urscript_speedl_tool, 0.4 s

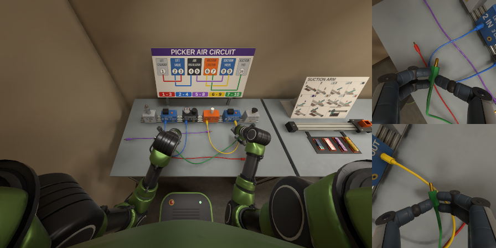R 334 703 371, 22 95 20, 56 4 -82, 6, tips 0 -10 126, 12 13 131, -12 13 130. L -96 625 295, -29 94 18, 56 2 83, 5, tips 0 10 126, 12 -13 132, -12 -13 130. Base. Head 0 56. Camera 773, 0 83 56, 100 0 0

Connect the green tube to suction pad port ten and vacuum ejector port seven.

speedl(in_tool([0.092, 0.035, 0.028, 0.26, -0.09, -0.42]), a=5) # right
rq_move(255) # right
set_thumb([0.000, 0.000, 0.000]) # right
set_index([0.000, 0.000, 0.000]) # right
set_middle([0.000, 0.000, 0.000]) # right
speedl(in_tool([-0.118, 0.202, -0.045, -0.22, -0.05, 0.42]), a=5) # left
rq_move(255) # left
set_thumb([0.000, 0.000, 0.000]) # left
set_index([0.000, 0.000, 0.000]) # left
set_middle([0.000, 0.000, 0.000]) # left
set_base([0.000, 0.000, 0.000])
set_head([0.00, 0.00])
